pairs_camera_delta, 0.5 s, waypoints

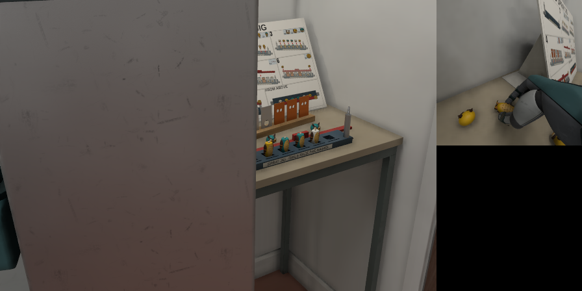R -128 -64 1419, -41 65 64, 59 -35 73, 9, tips 15 31 124, 16 66 125, 6 44 69. Base. Camera 551, -2 -91 -42

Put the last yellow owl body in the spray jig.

position x=-1 y=-20 z=-10 rotation rx=+0.4 ry=-1.7 rz=-4.7 grip=-9 thumb thumb_x=+0 thumb_y=+4 thumb_z=-1 index index_x=+0 index_y=-3 index_z=-1 middle middle_x=+0 middle_y=+0 middle_z=+0 | base forward=+0 left=+0 turn_left=+0.0
